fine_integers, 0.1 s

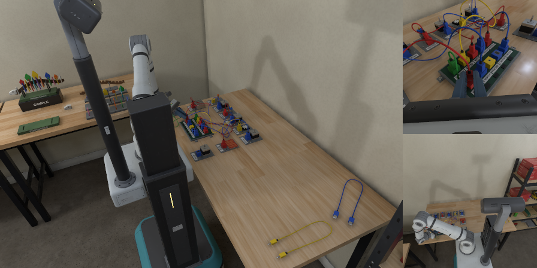R 371 -266 52, -62 -61 -48, -70 71 0, 12. Base. Camera -928 101 910, 76 -27 -60, -38 -92 -7
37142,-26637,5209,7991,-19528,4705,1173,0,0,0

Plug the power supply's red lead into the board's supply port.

37039,-26731,4601,8044,-19612,4639,0,19,0,0
